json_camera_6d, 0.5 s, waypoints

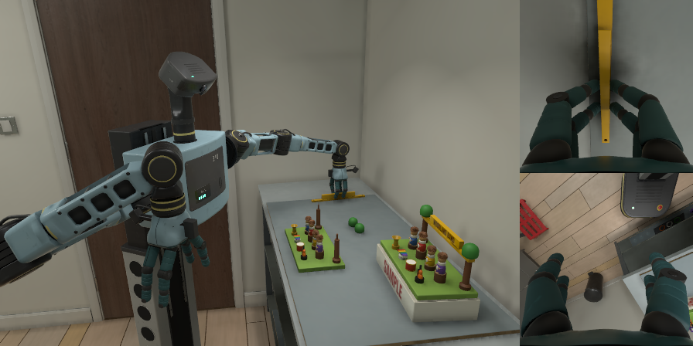R -153 194 670, 4 95 30, 41 -29 86, 112, tips 19 -66 131, 19 66 131, -19 66 131, -19 -66 131. L 364 99 1656, 5 95 30, 14 29 -94, 10, tips 18 11 132, 19 -15 131, -19 -15 131, -19 13 131. Base. Camera 652, -5 -95 -30
{"right": {"position": [-0.153, 0.194, 0.670], "rotation": [-0.909, -0.089, 0.407, 0.414, -0.295, 0.861], "gripper": 0.112, "thumb": [0.019, -0.066, 0.131], "index": [0.019, 0.066, 0.131], "middle": [-0.019, 0.066, 0.131], "ring": [-0.019, -0.066, 0.131]}, "left": {"position": [0.364, 0.099, 1.656], "rotation": [0.989, -0.086, 0.124, 0.144, 0.294, -0.945], "gripper": 0.010, "thumb": [0.018, 0.011, 0.132], "index": [0.019, -0.015, 0.131], "middle": [-0.019, -0.015, 0.131], "ring": [-0.019, 0.013, 0.131]}, "base": [0.000, 0.000, 0.000]}

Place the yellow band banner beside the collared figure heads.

{"right": {"position": [-0.153, 0.194, 0.670], "rotation": [-0.909, -0.088, 0.407, 0.414, -0.295, 0.861], "gripper": 0.112, "thumb": [0.019, -0.066, 0.131], "index": [0.019, 0.066, 0.131], "middle": [-0.019, 0.066, 0.131], "ring": [-0.019, -0.066, 0.131]}, "left": {"position": [0.364, 0.099, 1.656], "rotation": [0.989, -0.086, 0.124, 0.144, 0.294, -0.945], "gripper": 0.000, "thumb": [0.018, -0.003, 0.125], "index": [0.019, 0.004, 0.122], "middle": [-0.019, 0.004, 0.122], "ring": [-0.019, -0.007, 0.122]}, "base": [0.000, 0.000, 0.000]}
